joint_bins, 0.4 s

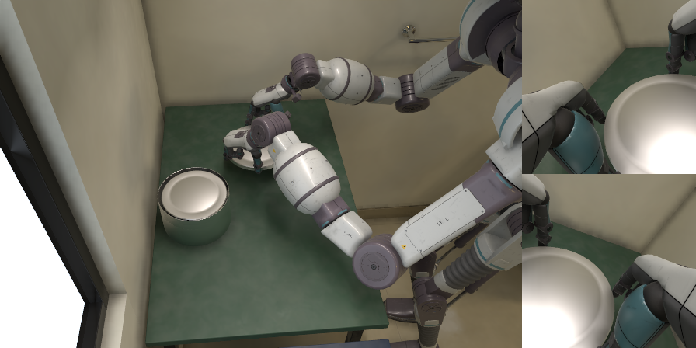R joints 28 29 -13 114 16 -83 34, 664 -270 84, 2 7 -100, 98 -19 1, 67, tips 19 -2 154, 21 117 156, 9 55 79. L joints 51 13 -44 96 23 -75 27, 719 -88 85, -2 -9 -100, -92 39 -1, 64, tips 19 -1 154, 20 -116 156, 9 -56 78. Torso joints 526. Base. Camera 567 960 1141, 6 -69 -72, -100 -9 0

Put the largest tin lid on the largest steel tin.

148 122 112 137 146 113 111 111 128 128 128 128 128 128 128 128 128 115 149 143 175 116 93 163 106 128 128 128 128 128 128 128 128 128 128 128 128 128
